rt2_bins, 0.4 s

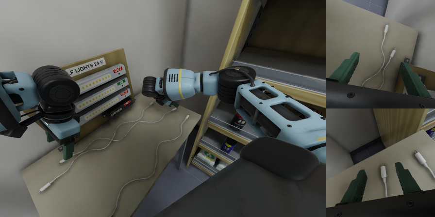R 615 -328 68, 11 -66 -75, -99 -16 -1, 54. L 497 156 168, -1 43 -90, 87 45 21, 77. Base. Camera 186 -39 499, 65 -34 -68, -47 -88 0

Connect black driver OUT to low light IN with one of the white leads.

0 128 128 128 128 128 128 130 143 143 104 145 142 78 95 128 128 128
